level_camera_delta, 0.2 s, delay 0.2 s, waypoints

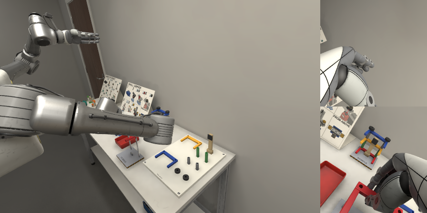R -230 507 817, -4 100 7, 74 -2 67, 12, tips 16 36 134, 23 64 136, 5 64 134, -11 46 60. L -355 -10 953, 99 11 11, 12 -12 -99, 104, tips 9 10 133, 25 -112 135, 7 -113 135, -11 -113 131. Base. Camera 684, -4 42 91, 100 9 0

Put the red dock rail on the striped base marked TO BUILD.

R500508500499501500488t498537482i499479492m501484492r500500500 L500500500500500500500 B499500500
